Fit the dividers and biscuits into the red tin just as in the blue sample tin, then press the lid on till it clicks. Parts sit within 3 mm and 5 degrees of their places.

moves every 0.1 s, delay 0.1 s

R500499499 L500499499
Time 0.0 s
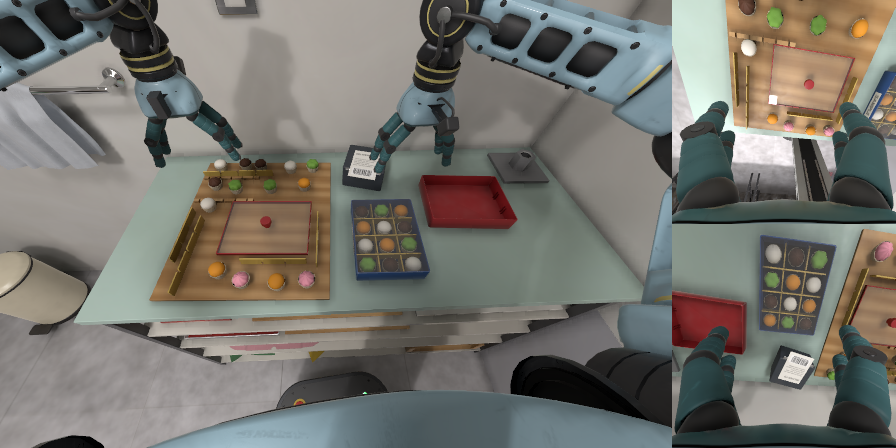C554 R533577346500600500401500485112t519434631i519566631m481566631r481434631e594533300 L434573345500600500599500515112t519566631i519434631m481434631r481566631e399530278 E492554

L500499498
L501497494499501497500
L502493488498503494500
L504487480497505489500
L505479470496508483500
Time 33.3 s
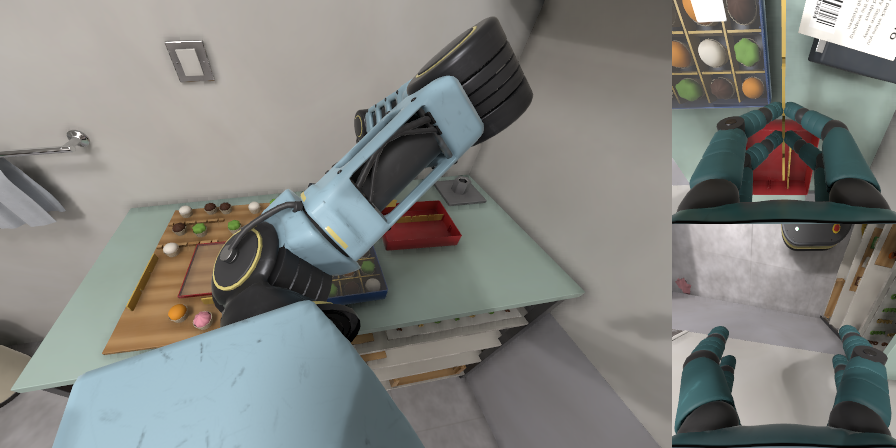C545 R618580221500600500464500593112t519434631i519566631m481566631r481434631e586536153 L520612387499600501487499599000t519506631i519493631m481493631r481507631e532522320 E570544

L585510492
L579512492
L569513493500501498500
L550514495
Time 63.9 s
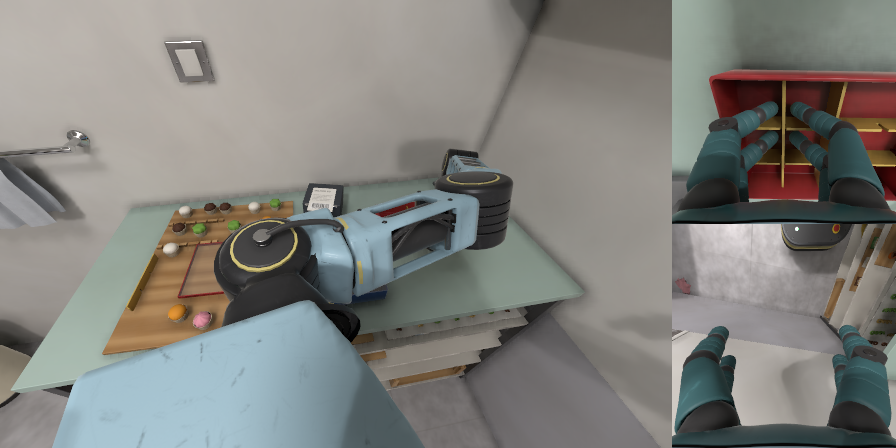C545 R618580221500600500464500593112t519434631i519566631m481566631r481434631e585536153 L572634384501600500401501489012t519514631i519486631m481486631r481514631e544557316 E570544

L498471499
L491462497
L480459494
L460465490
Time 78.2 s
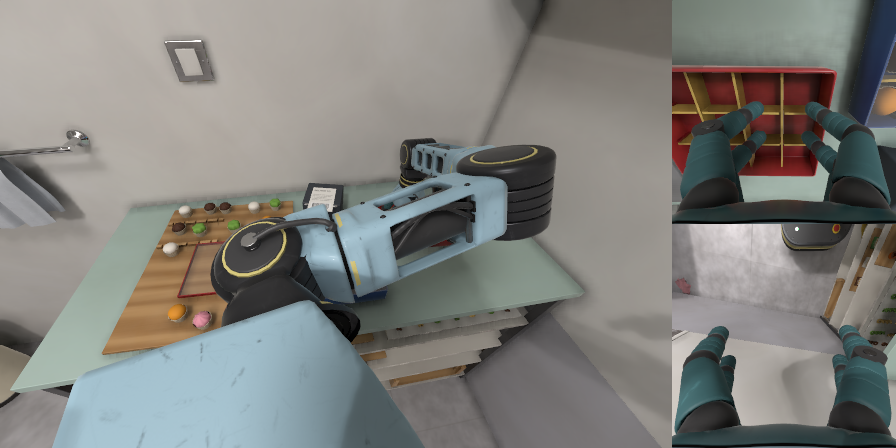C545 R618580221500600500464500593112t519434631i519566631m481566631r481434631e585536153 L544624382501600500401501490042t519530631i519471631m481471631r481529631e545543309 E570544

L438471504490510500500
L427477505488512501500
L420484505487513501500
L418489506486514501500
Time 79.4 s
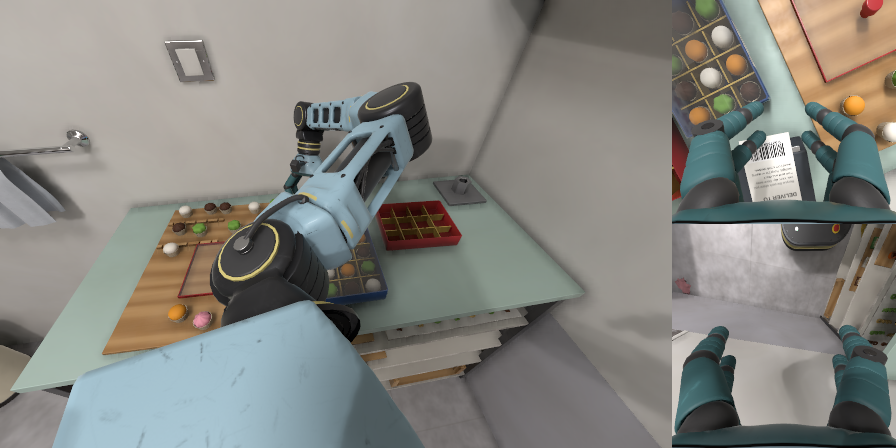C545 R618580221500600500464500593112t519434631i519566631m481566631r481434631e586536153 L472611385488592462405501532042t519530631i519471631m481471631r481529631e517539344 E570544

L426504504490513505500
L438507503492511505500
L457510501495508504500
L475511500497505503500
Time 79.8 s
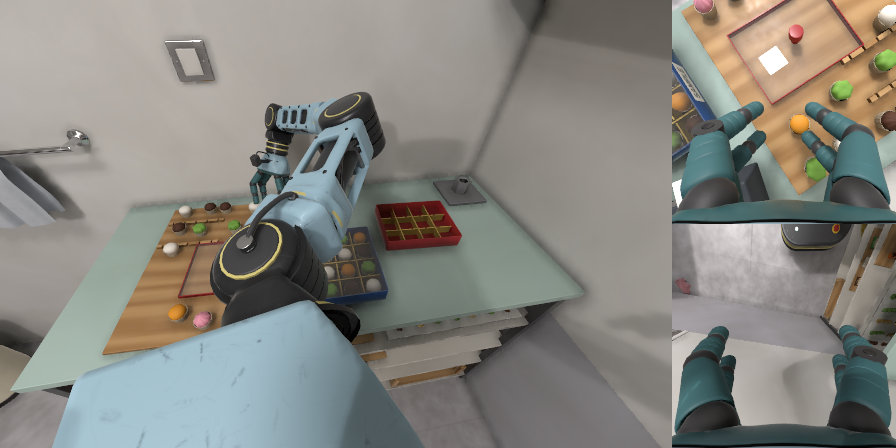C545 R618580221500600500464500593112t519434631i519566631m481566631r481434631e586536152 L448612386478586454411501545042t519530631i519471631m481471631r481529631e503545352 E570544

L489508499
L496505499
hold
hold
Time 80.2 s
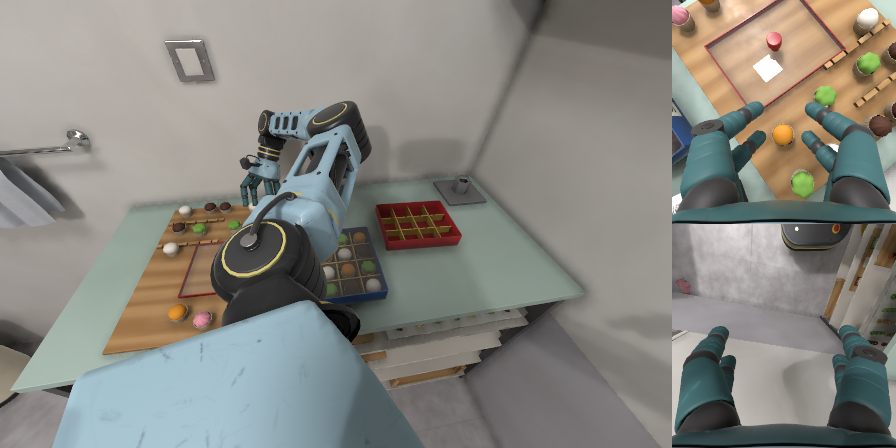C545 R618580221500600500464500593112t519434631i519566631m481566631r481434631e586536153 L441615387474584452413500549042t519530631i519471631m481471631r481529631e499548353 E570544

hold
hold
L500503500t500501500i500498500m500498500r500502500
L501508500
L501518500
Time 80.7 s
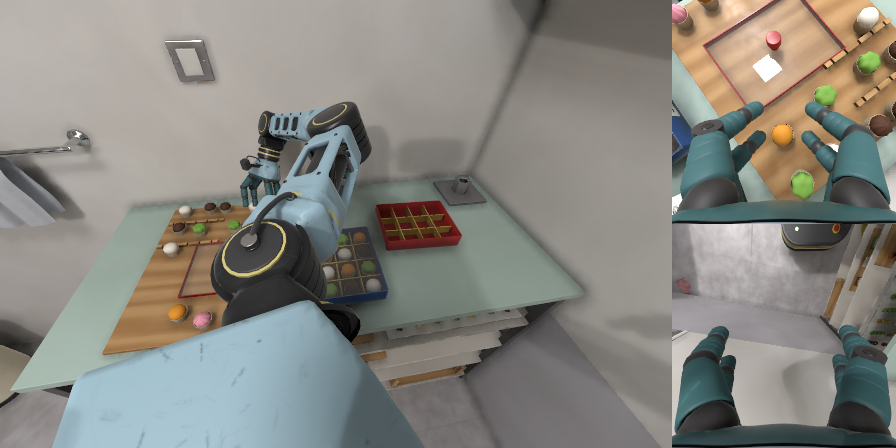C545 R618580221500600500464500593112t519434631i519566631m481566631r481434631e586536153 L441616387473584452413500549042t519530631i519471631m481471631r481529631e499549353 E570544

L502527500
L501530500
L501527500
L500518500
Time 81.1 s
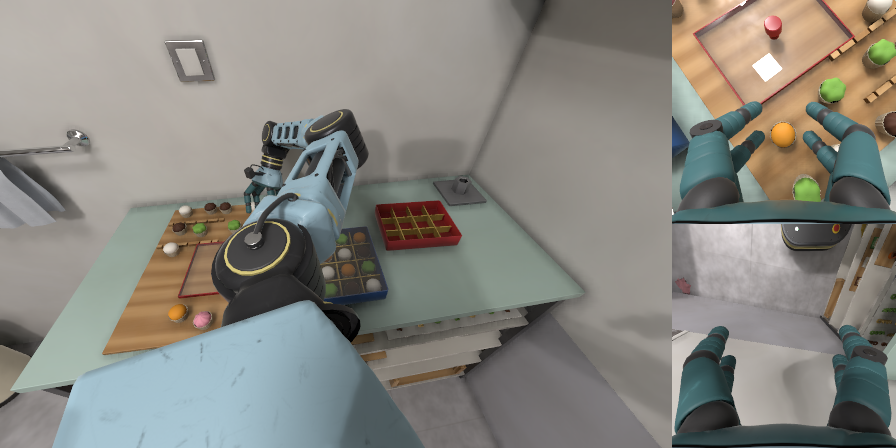C545 R618580221500600500464500593112t519434631i519566631m481566631r481434631e586536153 L442623387473584452413500549045t519530631i519469631m481470631r481530631e497553354 E570544

L500510499
hold
hold
hold
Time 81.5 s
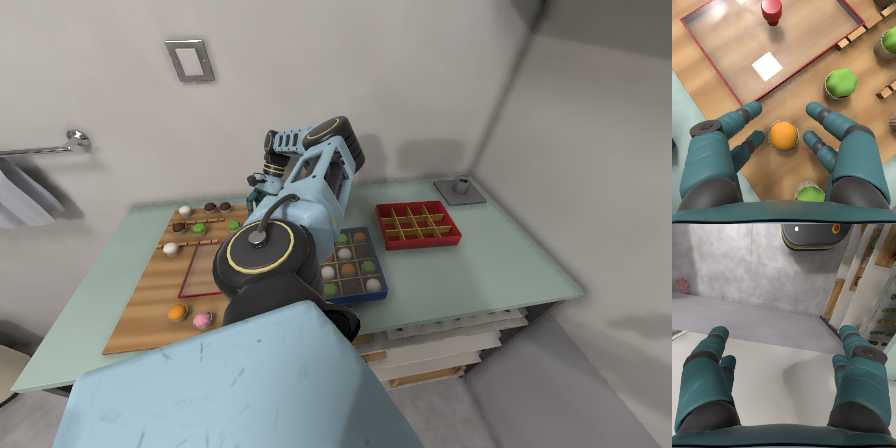C545 R618580221500600500464500593112t519434631i519566631m481566631r481434631e586536153 L442628387473584452413500549045t519530631i519469631m481470631r481530631e496555354 E570544

L500500499501500499500t500494500i500506500m500506500r500494500
L500501499t500488500i500512500m500512500r500488500
Lt500488500i500512500r500488500
Lt500495500i500506500m500505500r500495500
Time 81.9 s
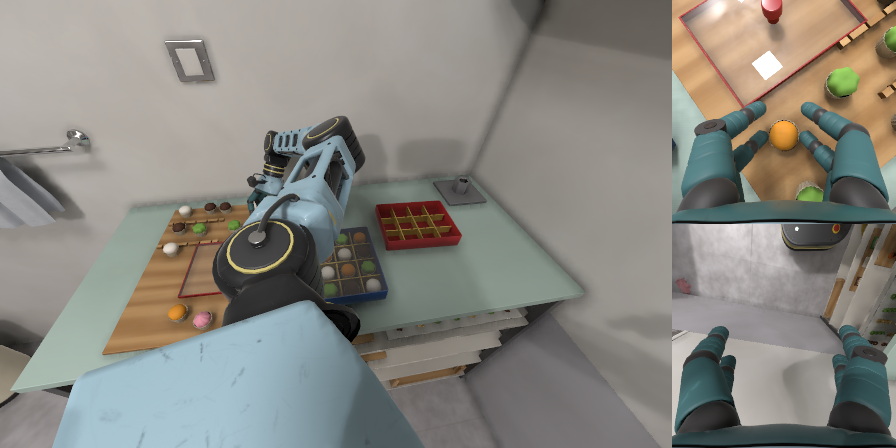C545 R618580221500600500464500593112t519434631i519566631m481566631r481434631e586536153 L442629387474584453413500549030t519523631i519476631m481476631r481524631e496555354 E570544

Lt500500499i500503498m500504498r500495498
Lt500500498i500503498m500507497r500492497
L499497499i500503498
L499492499m500507498
L500480498r500493498
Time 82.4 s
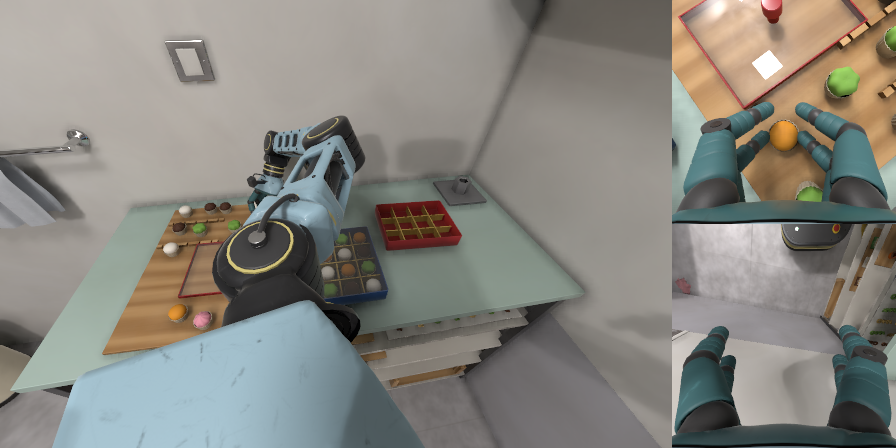C545 R618580221500600500464500593112t519434631i519566631m481566631r481434631e586536153 L442628387474584453413500549020t519519629i519482629m481476631r481523631e496555354 E570544

L501467498500501500500
L509458499500505500500
L519456500500510500500
L538461503500519501500
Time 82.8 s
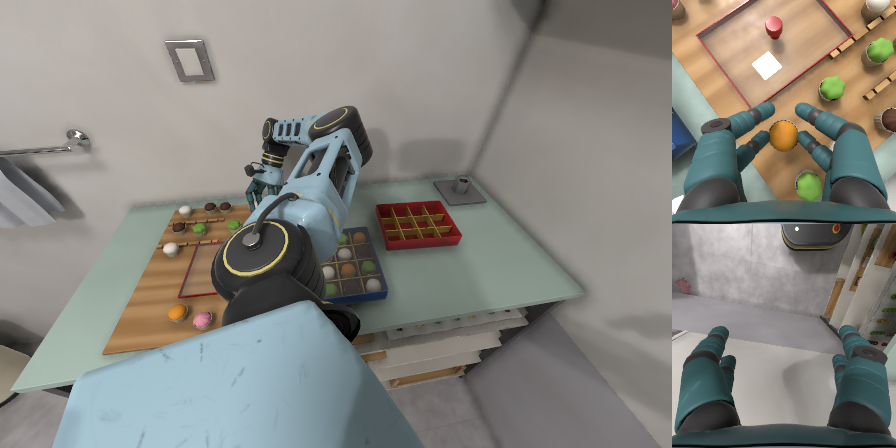C545 R618580221500600500464500593112t519434631i519566631m481566631r481434631e586536153 L444618387473585454414500551019t519519629i519483629m481476631r481523631e500550353 E570544

L555469504500528501500
L570480506500536501500
L579488506499541501500e560485457
L582494506499542500500
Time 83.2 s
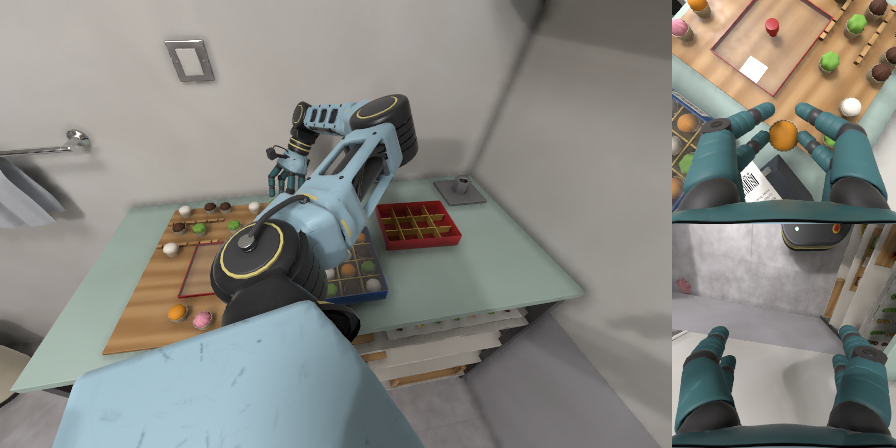C545 R618580221500600500464500593112t519434631i519566631m481566631r481434631e586536153 L462609390459585466435499576019t519519629i519483629m481476631r481523631e516543345 E570544

L581498506499542500500
L580499507500542500500
L580499507500542500500
L580500507500542500500
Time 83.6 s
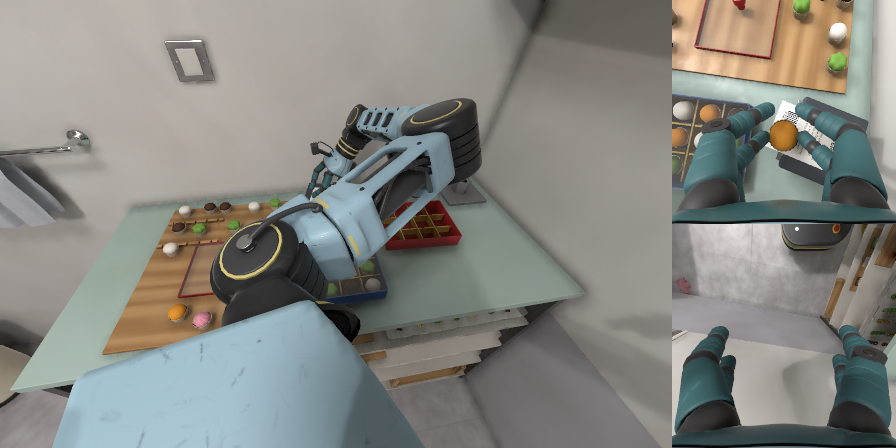C545 R618580221500600500464500593112t519434631i519566631m481566631r481434631e586536153 L488608394447584489479499598019t519519629i519483629m481476631r481523631e533540330 E570544

L580502506500542500500
L580506506500542500500
L580511507500542500500e514504473
L573516506500539499500
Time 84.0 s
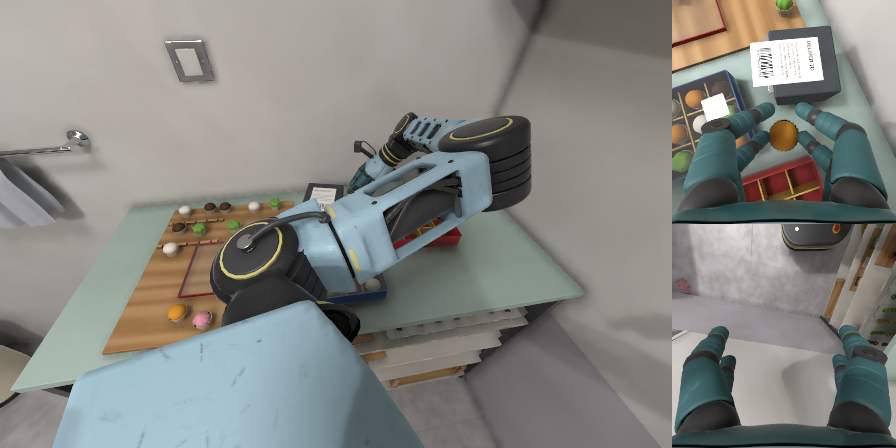C545 R618580221500600500464500593112t519434631i519566631m481566631r481434631e586536153 L515609397447584515527500596019t519519629i519483629m481476631r481523631e542540317 E570544

L563519506500534499500
L544519504500524499500
L526517503500515499500
L512513501
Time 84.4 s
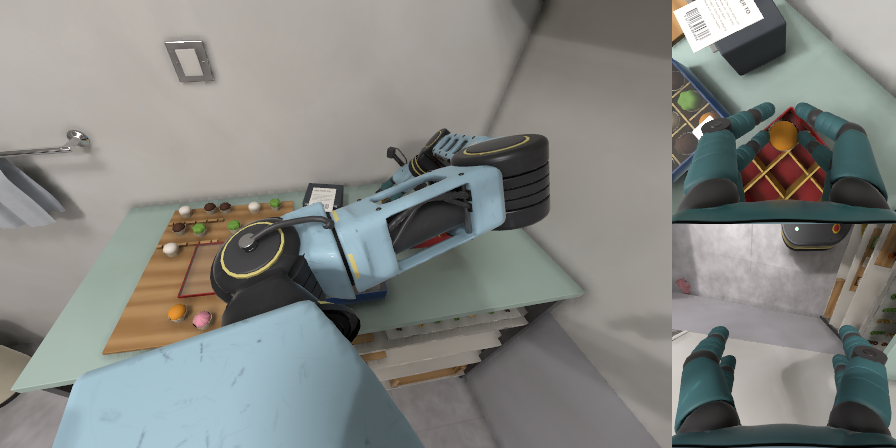C545 R618580221500600500464500593112t519434631i519566631m481566631r481434631e585536153 L535615400456584533560500580019t519519629i519483629m481476631r481523631e544542311 E570544

hold
L500503500
hold
hold
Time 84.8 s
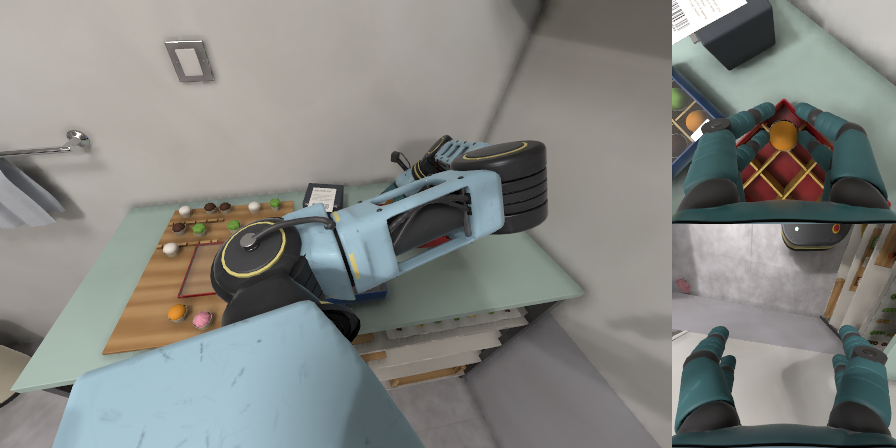C545 R618580221500600500464500593112t519434631i519566631m481566631r481434631e586536153 L537618400458584534563500578019t519519629i519483629m481476631r481523631e545544311 E570544

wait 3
L498501500
L498504500
L496511502
L495517503
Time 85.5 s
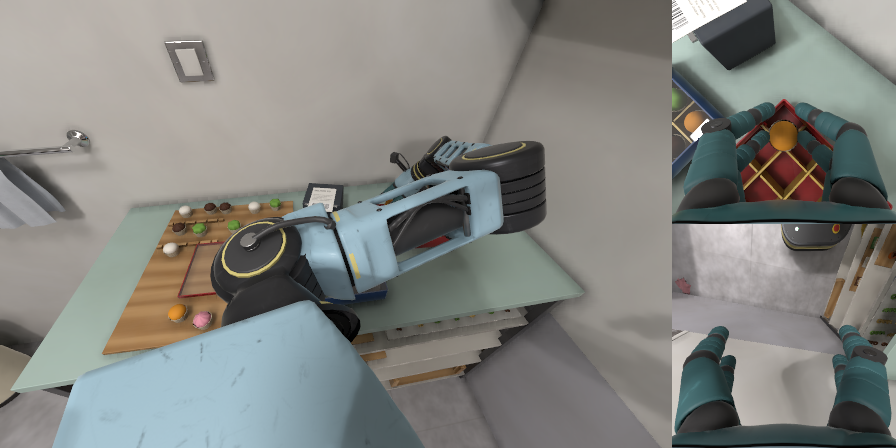C545 R618580221500600500464500593112t519434631i519566631m481566631r481434631e586536153 L537619400458584534563500578019t519519629i519483629m481476631r481523631e545544312 E570544

L493521505
L492522505500499500500
L493519504
L495514502
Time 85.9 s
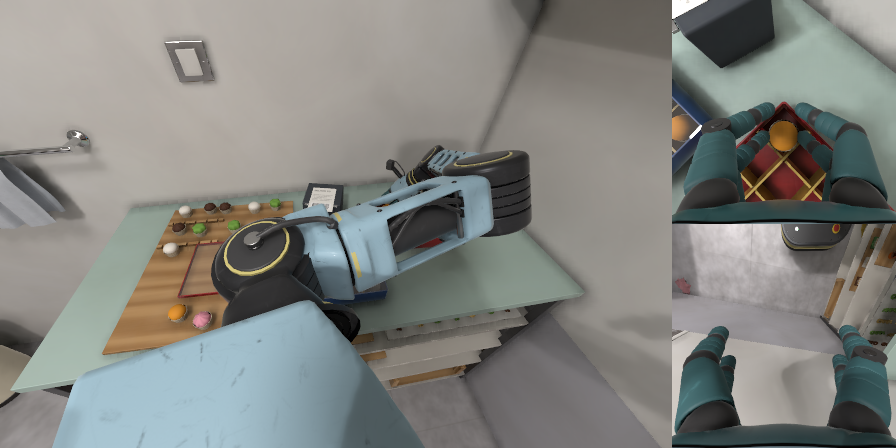C545 R618580221500600500464500593112t519434631i519566631m481566631r481434631e586536153 L535626402457584534562500578019t519519629i519483629m481476631r481523631e544548314 E570544

L497508501
hold
hold
hold
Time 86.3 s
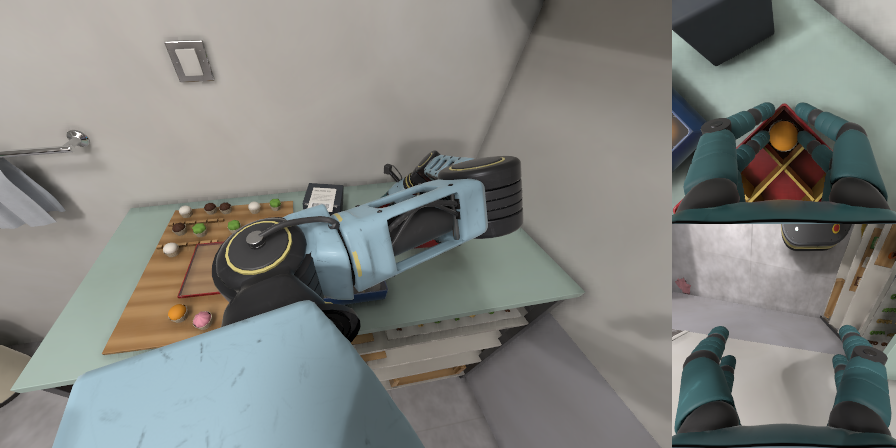C545 R618580221500600500464500593112t519434631i519566631m481566631r481434631e586536153 L534629403457584534562500578019t519519629i519483629m481476631r481523631e544551315 E570544

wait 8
L499500500
Lt500502501i500497501m500504499r500497499
Lt500506502i500492502m500499500r500501500
L499500499t500508502i500490502m500497501r500504500
Lt500506501m500497500
Lm500497500r500504500
L499498499r500504500
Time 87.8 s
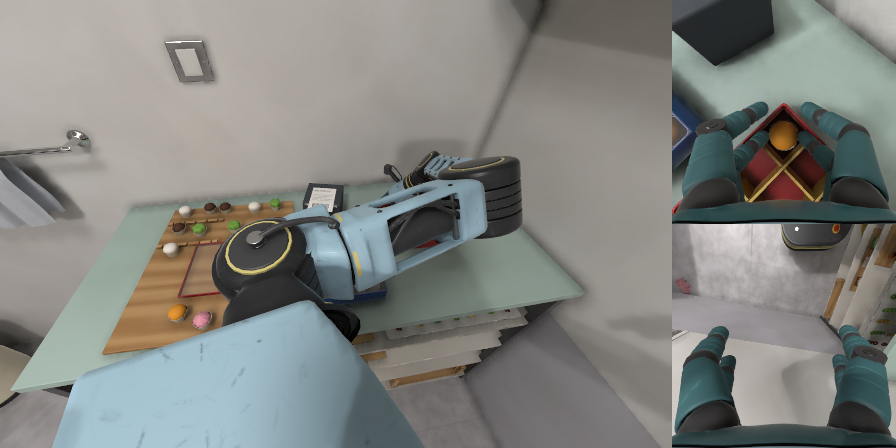C545 R618580221500600500464500593112t519434631i519566631m481566631r481434631e586536153 L534629403457584534562500578035t519526631i519475631m481475631r481525631e544551316 E570544

L500494498m500496501r500504501
L503484496r500504501
L504473494r500504501
L497463494500499500500
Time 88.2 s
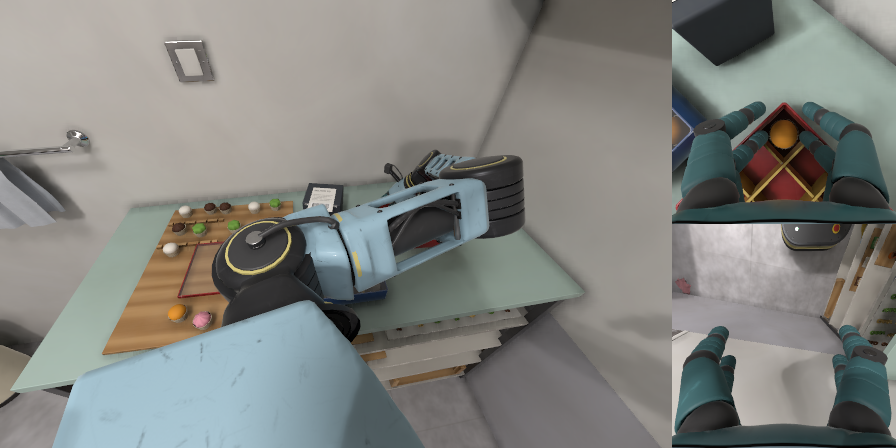C545 R618580221500600500464500593112t519434631i519566631m481566631r481434631e585536153 L535627402457584534562500578037t519527631i519473631m481473631r481527631e544550315 E570544

L484459496500497500500m500501500r500499500
L462463499500494500500
L441471502500491500500e492474506
L425482504500489500500e488477514
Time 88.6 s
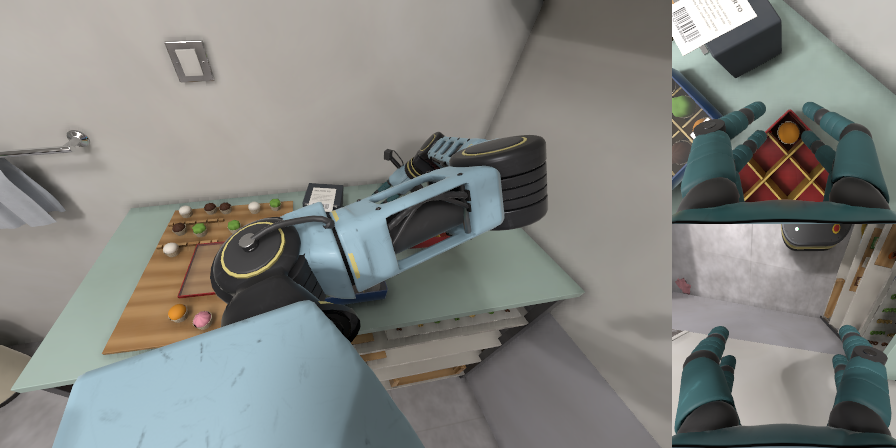C545 R618580221500600500464500593112t519434631i519566631m481566631r481434631e585536153 L531615401457584533560499580037t519527631i519473631m481472632r481528631e544542312 E570544

L416489505500488501500e485481521
L411494505500487501500
L408496505500487501500
L408498504500486500500
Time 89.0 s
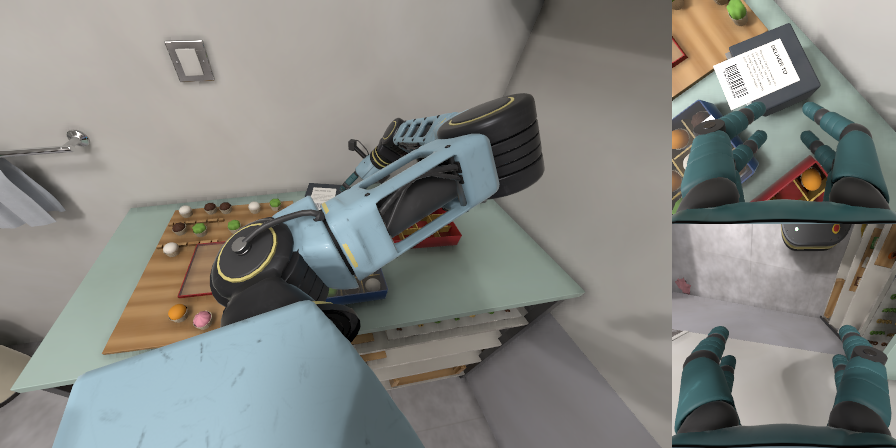C545 R618580221500600500464500593112t519434631i519566631m481566631r481434631e586536153 L505610402453584527549499587037t519527631i519473631m481472631r481528631e540534317 E570544

L409498504500487500500
L410499504500487501500
L410499505500487501500
L410500505500487501500
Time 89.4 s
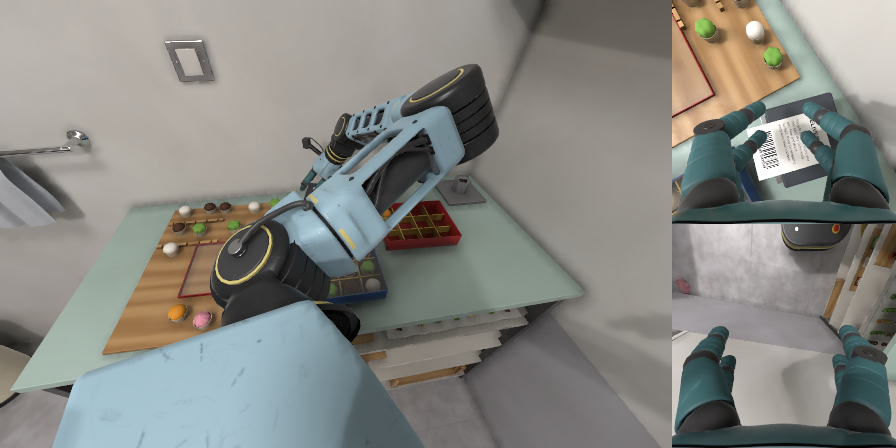C545 R618580221500600500464500593112t519434631i519566631m481566631r481434631e586536153 L475610404450584520535499593037t519527631i519473631m481472631r481528631e530531329 E570544

L410500505500487501500
L408501505501487501500
L407502505501487501500
L407503505501487501500
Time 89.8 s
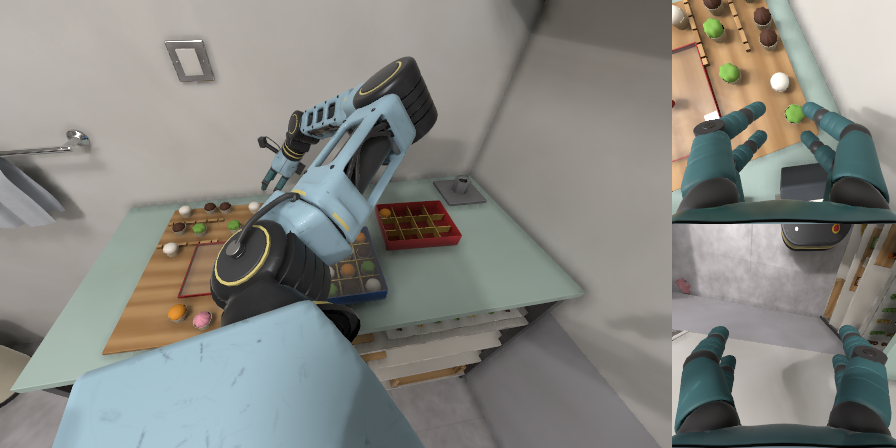C545 R618580221500600500464500593112t519434631i519566631m481566631r481434631e586536153 L446610405447584511521500598037t519527631i519473631m481472631r481528631e515532342 E570544

L409504504501488501500
L416506504501489501500
L426508503501490501500
L446510502501493501500
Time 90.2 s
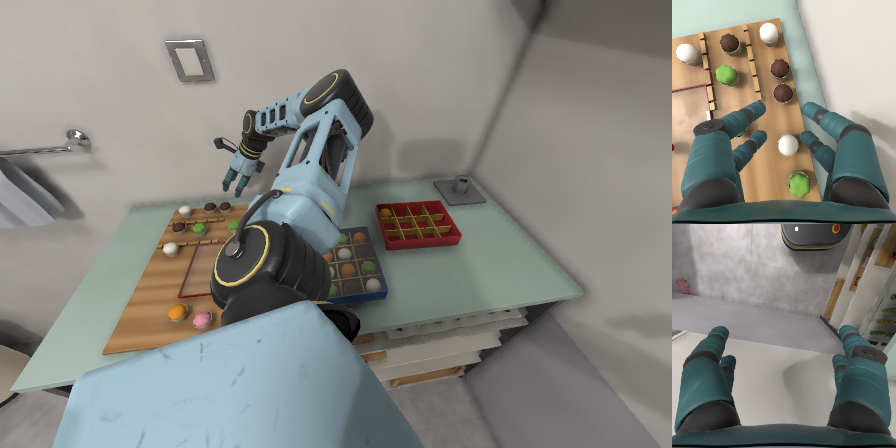C545 R618580221500600500464500593112t519434631i519566631m481566631r481434631e586536153 L417612406446584503506501600037t519527631i519473631m481472631r481528631e495538352 E570544

L466511501501496501500
L483509500
L493506500
L498503499501500500500
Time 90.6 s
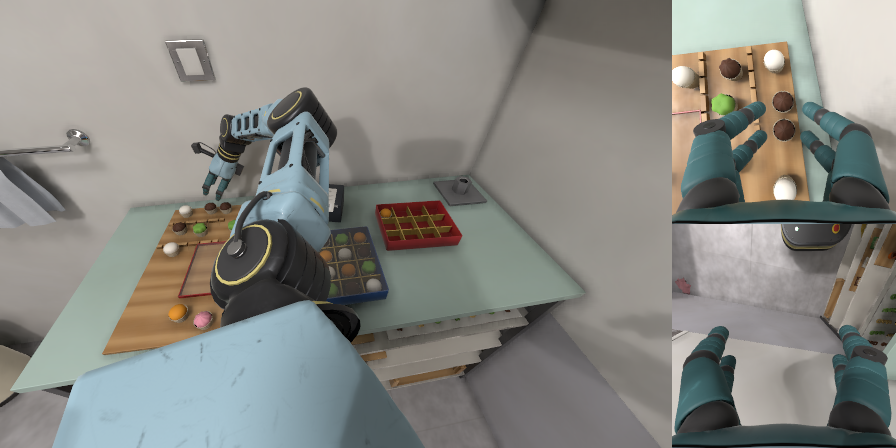C545 R618580221500600500464500593112t519434631i519566631m481566631r481434631e586536152 L403616407446584499499501600037t519527631i519473631m481472631r481528631e483545355 E570544

L499501500
hold
hold
hold
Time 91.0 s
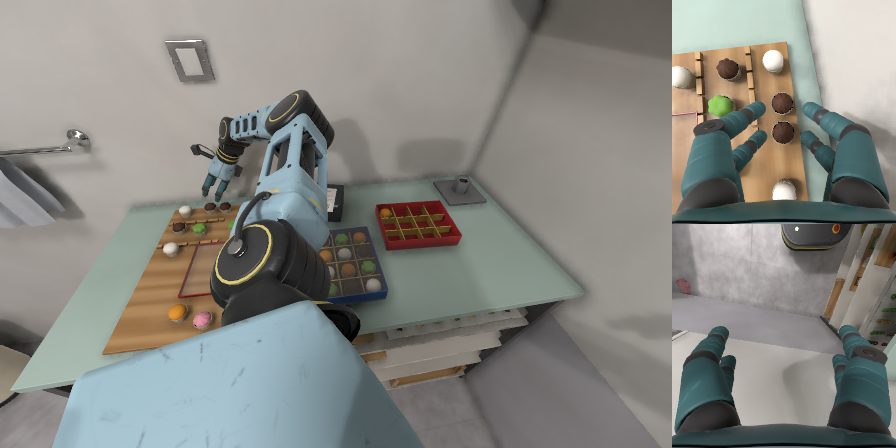C545 R618580221500600500464500593112t519434631i519566631m481566631r481434631e586536153 L402617407446584500499500600037t519527631i519473631m481472631r481528631e482545355 E570544

hold
L500503498t500504500i500496500m500497500r500503500
L499508498500499500500
L499518498t500503500
L498526499
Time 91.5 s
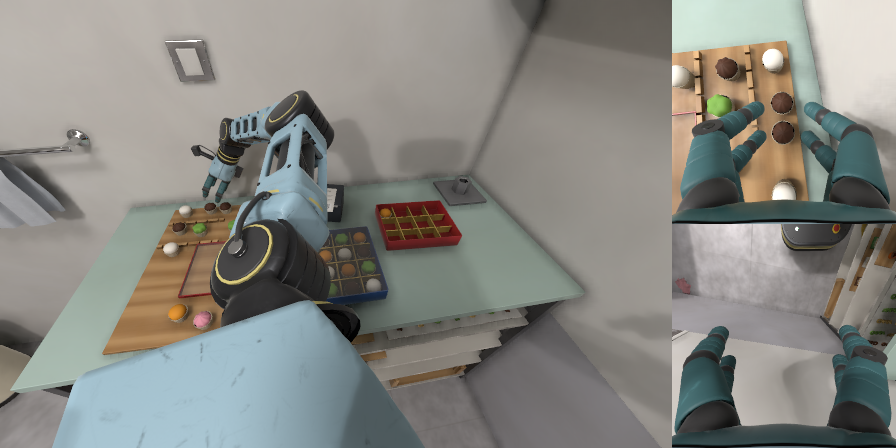C545 R618580221500600500464500593112t519434631i519566631m481566631r481434631e586536153 L402618407446584500499500600042t519529631i519471631m481471631r481529631e482546355 E570544

L499530499
L499527499
L500519498
L500510499
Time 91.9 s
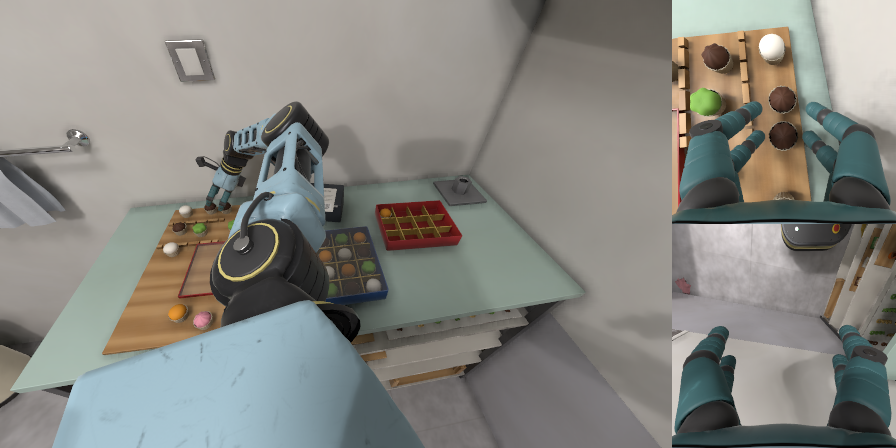C545 R618580221500600500464500593112t519434631i519566631m481566631r481434631e586536153 L402627407446584499498500600044t519530631i519470631m481470631r481530631e479551355 E570544

L500504498
hold
hold
hold
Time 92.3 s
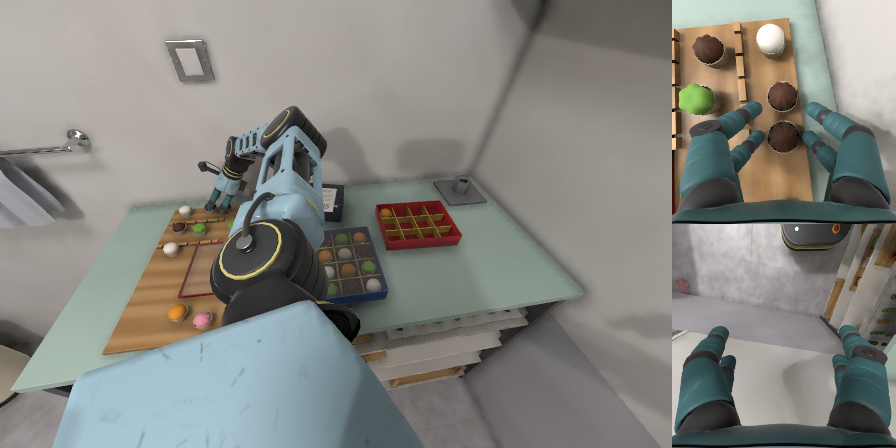C545 R618580221500600500464500593112t519434631i519566631m481566631r481434631e586536153 L402630407446584499498500600044t519530631i519470631m481470631r481530631e478552355 E570544

L500500499t500494500i500506500m500507500r500493500
L500501498t500488500i500512500m500513500r500487500
Lt500488500i500512500
Lt500495500i500505500m500502499r500498499
Lt500501499i500502499m500506498r500493498
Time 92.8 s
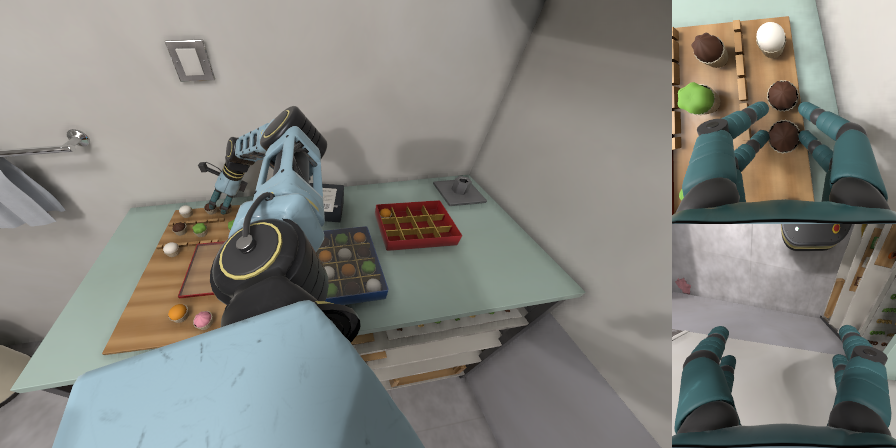C545 R618580221500600500464500593112t519434631i519566631m481566631r481434631e586536153 L402630406446584499499500600026t519521631i519478631m481475632r481525632e478552355 E570544

L499499499t500501498i500502498m500509496r500490496
L499496499m500509497r500490497
L500491499t500499499
L500479499
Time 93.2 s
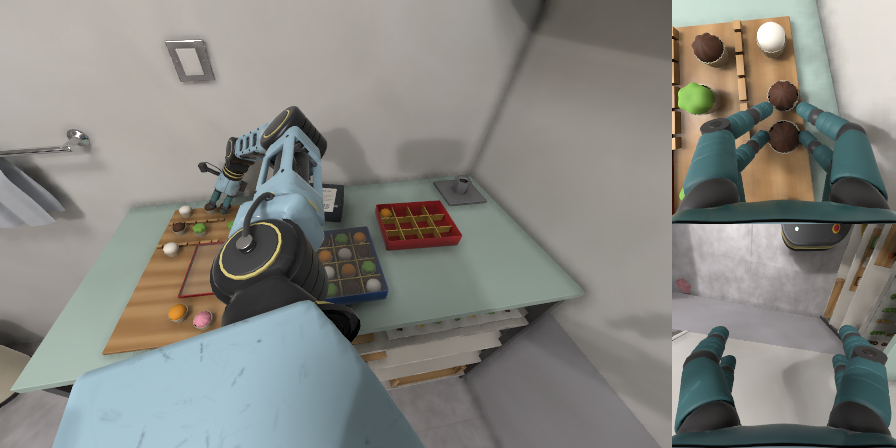C545 R618580221500600500464500593112t519434631i519566631m481566631r481434631e586536153 L402630406446584499498500600022t519520630i519482630m481475631r481525631e479552355 E570544

L502467499
L511461498500501500500
L523461498500503501500
L544469497500507501500
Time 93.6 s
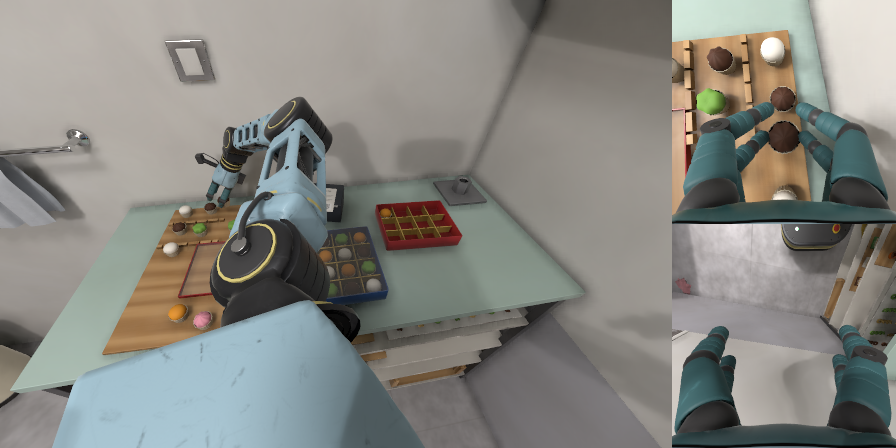C545 R618580221500600500464500593112t519434631i519566631m481566631r481434631e586536153 L403621406446584500499500600021t519520629i519482629m481475631r481525631e482547355 E570544

L563478496500510500500
L578485495500513500500
L585489494499514500500
L587492494499514500500
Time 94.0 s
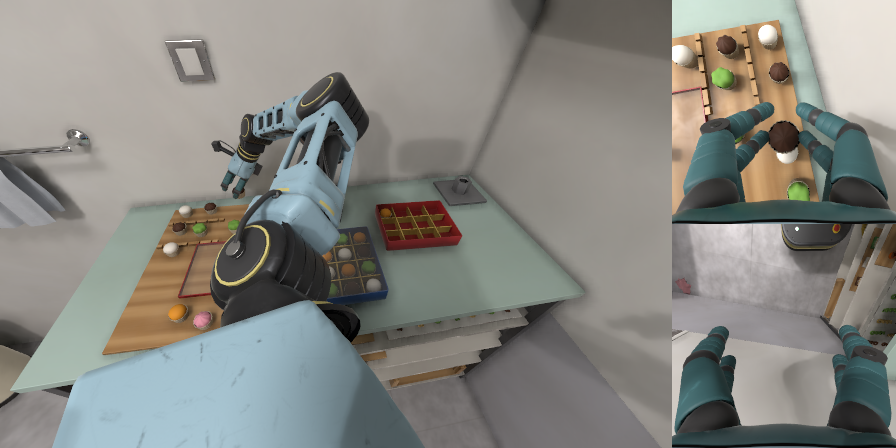C545 R618580221500600500464500593112t519434631i519566631m481566631r481434631e586536153 L421613406446584506509499600021t519520629i519482629m481475631r481525631e499537351 E570544

L586493494499514500500
L587495495499514500500
L588496495499514500500
L589497494499514500500
